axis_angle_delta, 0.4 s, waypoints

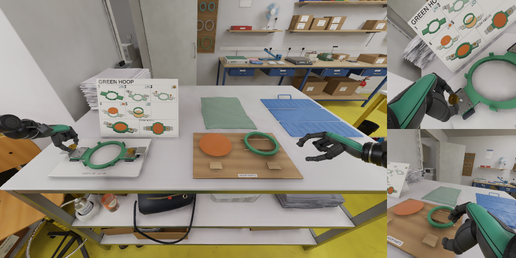R 433 -413 121, 21 58 -79, 97 0 26, 44, tips 15 17 124, 24 76 125, 6 76 125, -10 41 66, -21 39 60. L 506 522 73, 1 0 -100, -100 9 -1, 12, tips 15 -28 124, 15 -66 125, 7 -45 63, -10 -42 56, -22 -42 51. Base. Head 0 38. Camera 88 0 495, 78 0 -62, 0 -100 0

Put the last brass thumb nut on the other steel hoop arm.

right position: 0.0 0.0 0.0; thumb: -0.1 0.0 0.0; index: 0.0 0.1 0.0; middle: 0.0 0.0 0.0; ring: 0.0 0.0 -0.1; little: 0.0 0.0 -0.1
left position: 0.0 -0.2 -0.4; gripper: 0.0; thumb: 0.1 -1.6 -0.5; index: 0.3 1.6 -0.5; middle: 0.0 0.0 0.0; ring: 0.0 0.0 0.0; little: 0.0 0.0 0.0
base: 0.0 0.0 0.0
